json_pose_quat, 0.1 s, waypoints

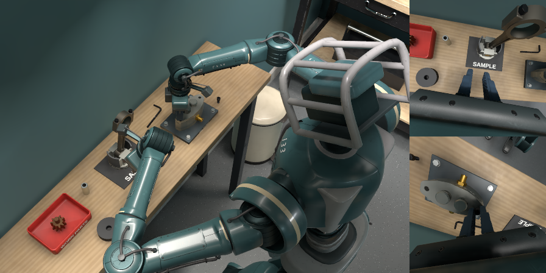R 520 -1 82, 0 0 -100, -69 72 0, 12. L 462 240 146, 47 1 -88, 3 -100 0, 22. Base. Camera -155 707 1320, 37 -46 -81, -74 -67 4
{"right": {"position": [0.520, -0.001, 0.082], "rotation": [0.002, -0.374, 0.927, 0.002], "gripper": 0.012}, "left": {"position": [0.462, 0.240, 0.146], "rotation": [0.002, -0.970, -0.013, -0.242], "gripper": 0.022}, "base": [0.000, 0.000, 0.000]}

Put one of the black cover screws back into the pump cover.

{"right": {"rotation": [0.002, -0.325, 0.946, 0.001], "gripper": 0.000}, "left": {"position": [0.463, 0.240, 0.146]}}
